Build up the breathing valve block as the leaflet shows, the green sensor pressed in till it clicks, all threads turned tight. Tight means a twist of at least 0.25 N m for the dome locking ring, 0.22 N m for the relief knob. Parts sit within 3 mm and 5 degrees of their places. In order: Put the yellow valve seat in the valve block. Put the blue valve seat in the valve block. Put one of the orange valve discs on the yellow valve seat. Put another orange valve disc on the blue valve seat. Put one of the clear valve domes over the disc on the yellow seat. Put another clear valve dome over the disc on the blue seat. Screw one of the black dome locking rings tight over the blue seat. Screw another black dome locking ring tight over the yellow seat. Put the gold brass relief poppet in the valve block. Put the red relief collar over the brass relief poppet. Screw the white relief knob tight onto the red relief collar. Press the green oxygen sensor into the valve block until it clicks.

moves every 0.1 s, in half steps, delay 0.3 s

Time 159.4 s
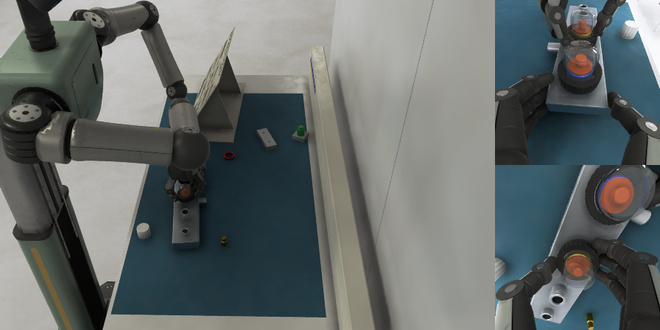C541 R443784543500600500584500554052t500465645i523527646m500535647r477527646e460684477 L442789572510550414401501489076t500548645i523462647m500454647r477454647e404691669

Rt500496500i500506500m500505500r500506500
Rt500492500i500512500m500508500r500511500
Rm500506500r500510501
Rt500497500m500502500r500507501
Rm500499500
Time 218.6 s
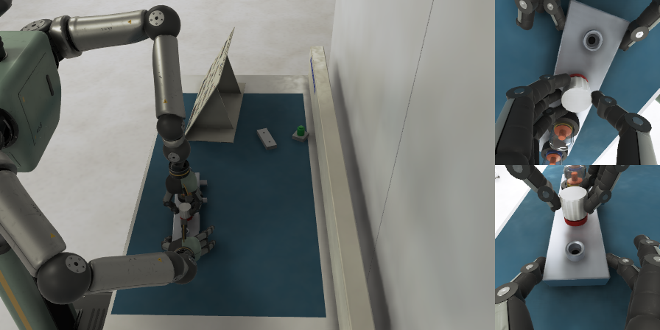C541 R447791501493550586600500508073t500452645i523578645m500542646r477578645e404703402 L445779522500600500404500471037t500527646i523482646m500472648r477481646e436653574

Lt500506499i500491500m500494499r500492500
Lt500510499i500487500m500492499r500488500
Lt500508500i500489501r500490501
Lt500504500m500498500r500493501
Lm500501500
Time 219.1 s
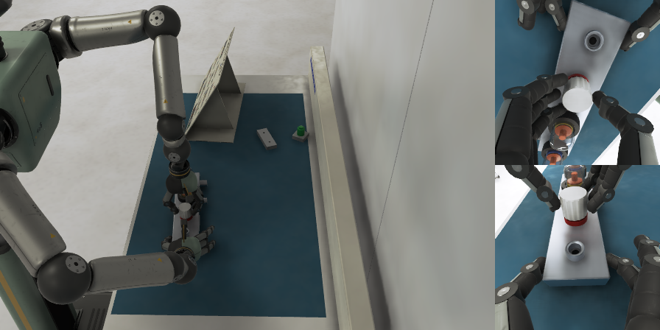C541 R447791501493550586600500508073t500452645i523578645m500542646r477578645e404703402 L445779522500600500405500470043t500529645i523477646m500469647r477477646e436653574

L497500501500492500500m500502500
L497500501500454500500i500499500
L497498501501414498500
L499498502501394498500
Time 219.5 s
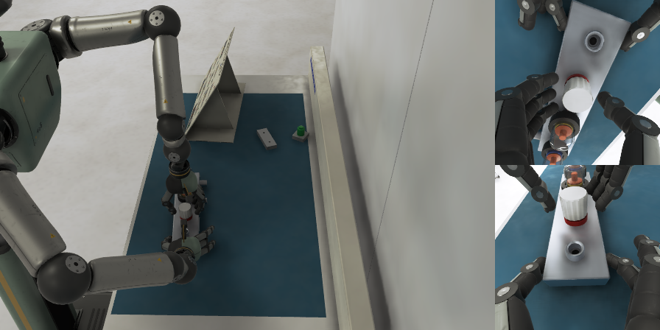C541 R447791501493550586600500508073t500452645i523578645m500542646r477578645e403703402 L445779522500600500405500470054t500536645i523467647m500464647r477467647e436653574

L499498502501390498500
L499500502500390500500
L500500500498390499500
L499498502501390498500
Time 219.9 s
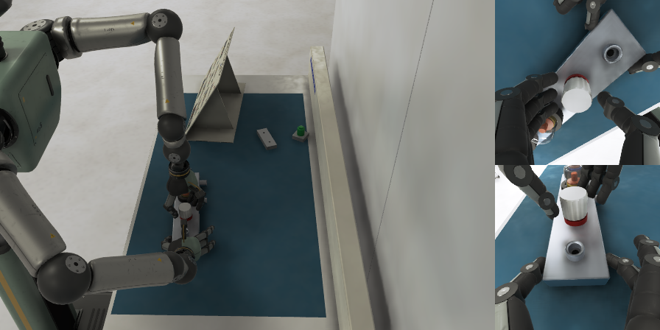C541 R447791501493550586600500508073t500452645i523578645m500542646r477578645e404703402 L446779522500600500433500425053t500536645i523466647m500465647r477466647e437658577

L499498502501390498500
L499498502501390498500e500528511
L499500504501392498500
L497498503500392500500
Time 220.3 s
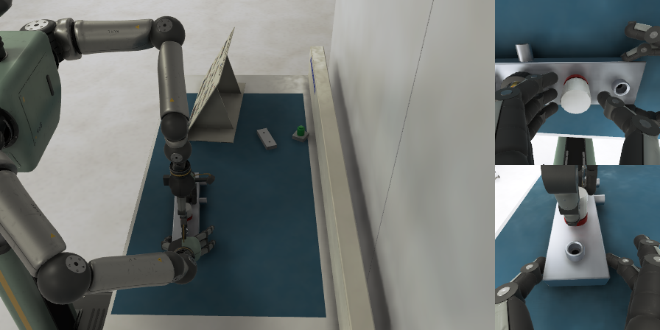C541 R447791501493550586600500508073t500452645i523578645m500542646r477578645e404703402 L446779522500600500509500400053t500536645i523466647m500465647r477466647e437665582

L499498504500392500500
L499500504501390498500
L497500503501392498500e497522509
L496498505501392498500
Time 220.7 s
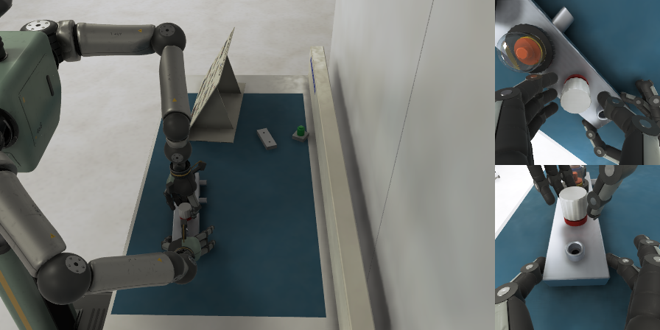C541 R447791501492550586600500509073t500452645i523578645m500542646r477578645e404703402 L446779522500600500579500439053t500536645i523466647m500465647r477466647e437672586

L496498505501390498500e499504502
L497500503500390500500
L496498501500390500500e499500502
L495498502500390500500e501498498
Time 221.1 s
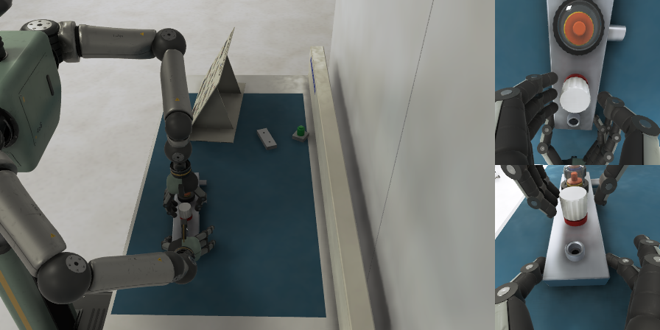C541 R447791501492550586600500509073t500452645i523578645m500542646r477578645e404703402 L446779522500600500599500516053t500536645i523466647m500465647r477466647e436677588

L497498503501390498500e500502500
L495500502501390498500e499502502
L495498502501388498500e500498500
L496498501500390500500e501492498
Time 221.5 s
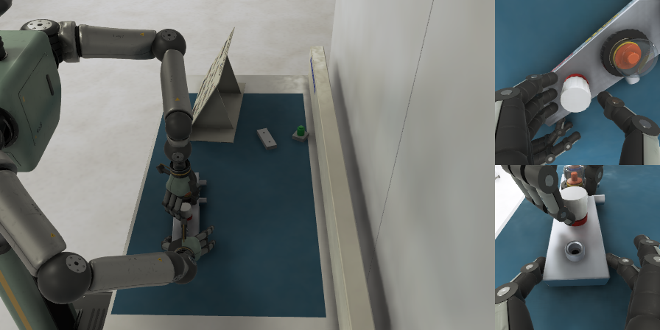C541 R447791501492550586600500509073t500452645i523578645m500542646r477578645e404703402 L446779523500600500555500584053t500536645i523466647m500465647r477466647e436677588

L496498501500400500500
L497498501500436500500
L497500503500476500500
hold
